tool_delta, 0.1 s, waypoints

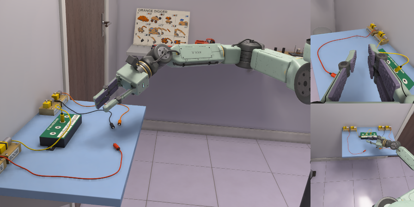R -125 335 824, -61 42 -67, -79 -23 57, 24. Camera 459, 2 37 93, 100 -6 0

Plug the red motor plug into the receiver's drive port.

R495484505523484476500
